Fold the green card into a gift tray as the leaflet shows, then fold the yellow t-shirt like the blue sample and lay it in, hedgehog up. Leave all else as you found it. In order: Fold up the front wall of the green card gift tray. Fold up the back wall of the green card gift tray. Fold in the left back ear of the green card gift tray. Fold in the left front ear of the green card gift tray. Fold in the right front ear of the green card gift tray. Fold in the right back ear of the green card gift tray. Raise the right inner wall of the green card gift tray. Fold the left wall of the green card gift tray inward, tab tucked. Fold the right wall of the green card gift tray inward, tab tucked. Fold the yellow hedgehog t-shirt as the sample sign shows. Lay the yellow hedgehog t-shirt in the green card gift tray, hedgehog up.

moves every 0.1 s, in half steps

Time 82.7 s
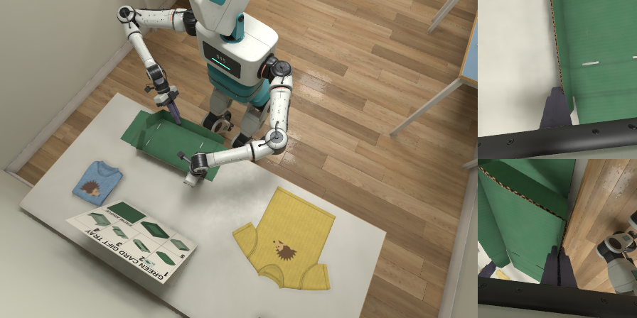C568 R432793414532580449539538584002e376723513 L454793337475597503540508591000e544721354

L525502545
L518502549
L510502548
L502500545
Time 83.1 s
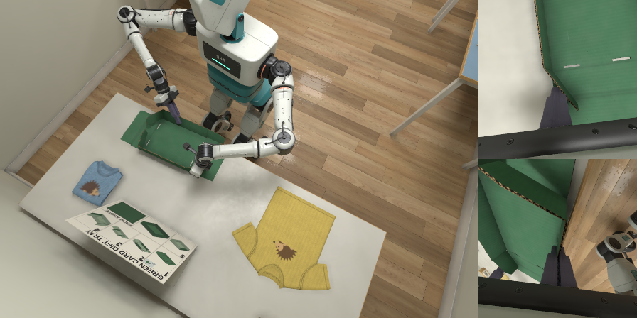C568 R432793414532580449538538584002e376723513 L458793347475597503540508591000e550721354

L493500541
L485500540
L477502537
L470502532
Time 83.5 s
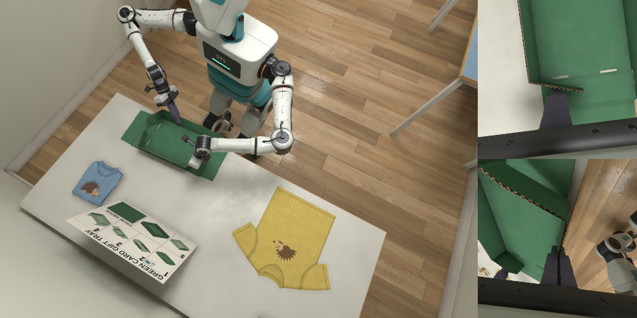C568 R432793414532580450538538584002e376723513 L455793356475597503540507591000e547720354

L465500526
L461500521
L458500515
L458500511500500500500
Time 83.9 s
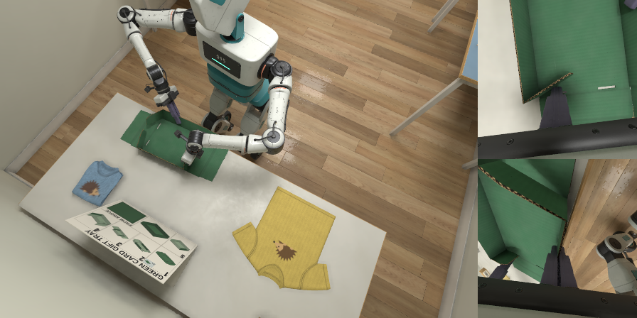C568 R432793413532580449539538584002e376723513 L447793361476597503540507591000e538721355

L463500505
L469500502
L482500502
hold
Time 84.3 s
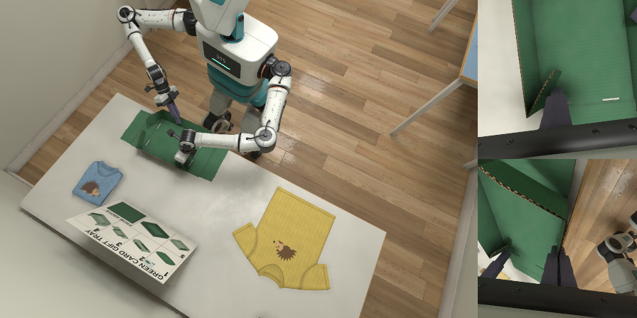C568 R432793413532580449539538584002e376723513 L441793362476597504540507591000e532721356

hold
hold
hold
L523502497
L545504492
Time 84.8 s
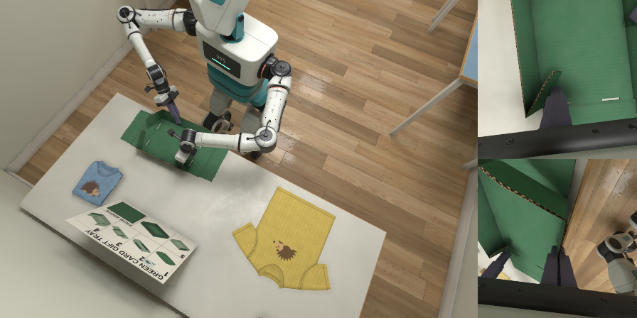C568 R432793413532580449539538584002e376723513 L443793362476597503540507591000e534721356

L557504483
L555502479e555490493
L546500471e547492496
L540498473
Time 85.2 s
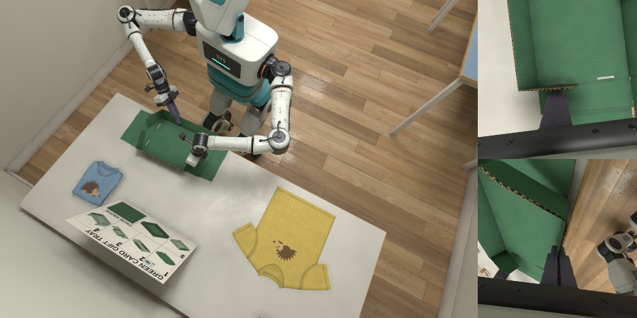C568 R432793413532580449539538584002e376723513 L454793357475597503540507591000e546720354

L547492496
L556480523
L558474539
L552474549502500498500
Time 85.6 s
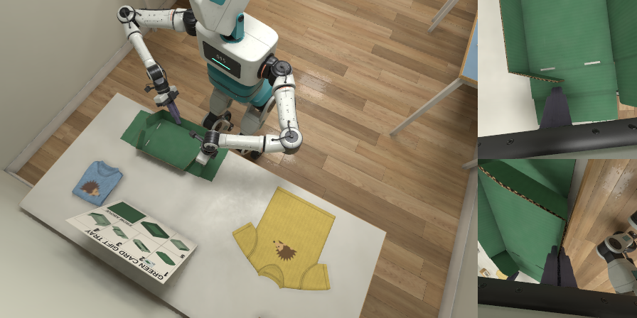C568 R432793414532580449539538584002e376723513 L466790360475597503540507591000e557719354

L539472557504500497500
L530472564506502497500
L528472568506502497500
L527472570507502495500e510478501
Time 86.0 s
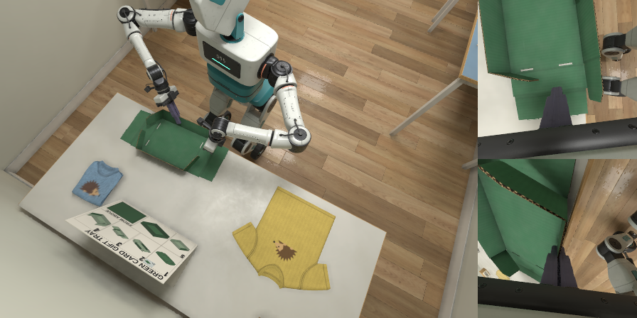C568 R432793414532580449539538584002e376723513 L473784374477597506541504591000e563716355

L525474572506502497500e502480502
L525480572506502497500
L523490571
L521500573
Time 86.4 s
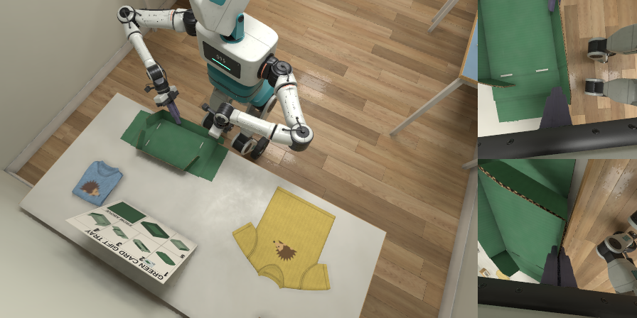C568 R432793414532580449539538584002e376723513 L479779390478597510542500591000e563713355

L521504575
L517508571
L511530544
L502552512
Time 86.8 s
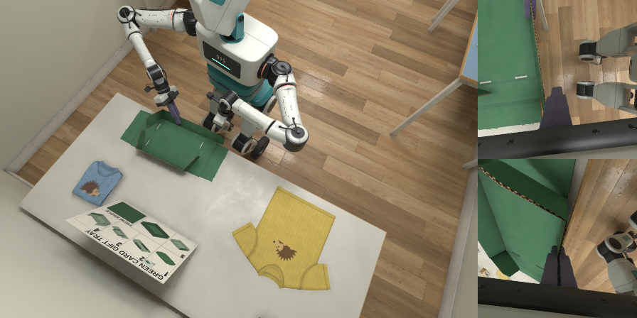C568 R432793414532580449539538584002e376723513 L483782403479597510542500591000e559714355

L498562498e498528498
L499558496e498524502
L498534498
L500512498
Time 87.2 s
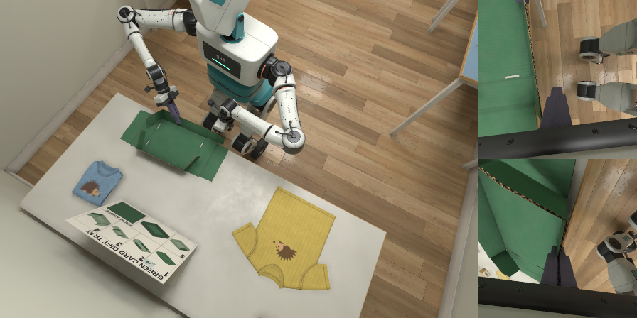C568 R432793414532580449539538584002e376723513 L483794403479597510542499591000e559720355

hold
hold
L499500480
L499500462
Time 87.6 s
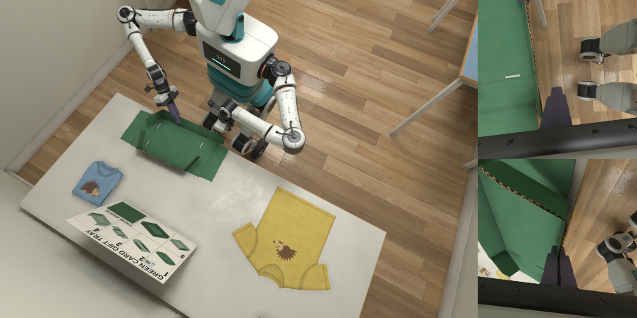C568 R432793414532580449539538584002e376723513 L482794401479597510542500591000e560720355

L494498453
L487498456
L481500457
L477502461
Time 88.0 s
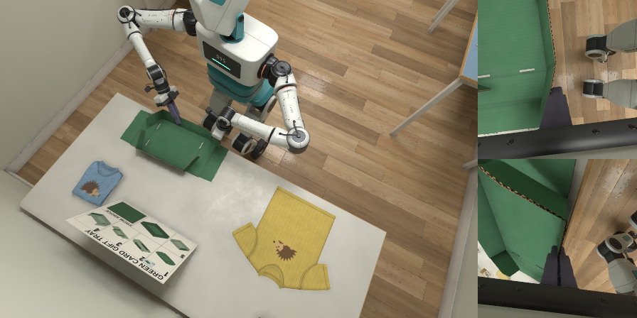C568 R432793413531580449539538584002e376723513 L480793392479597510542499591000e563719355

L470502466
L465502471
L463506475
L460508479
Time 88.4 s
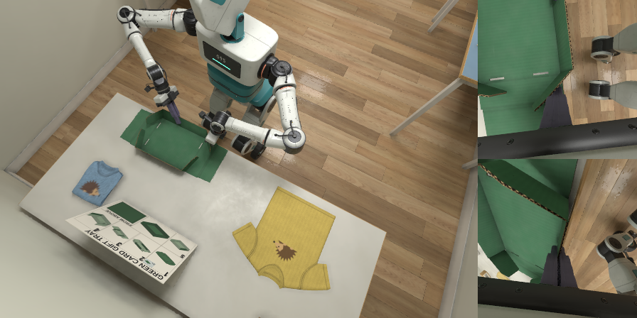C568 R432793413531581450540537584002e376723512 L473792386478597510542500591000e558719354

L458510485
L455512490500498500500e456500498
L454514496e452498500
L454502510
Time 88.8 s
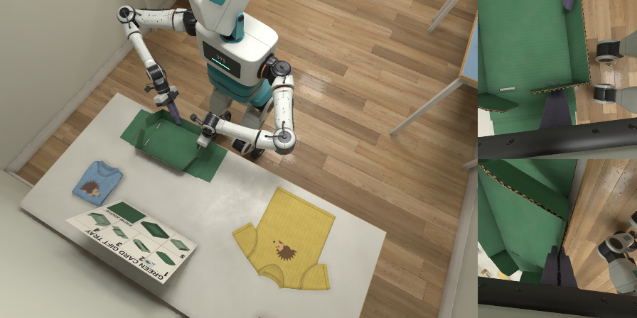C568 R431793413531580449540538584002e376723513 L464794384479597510542500591000e549719354

L460498517
L462498517
L467500520
L475500521
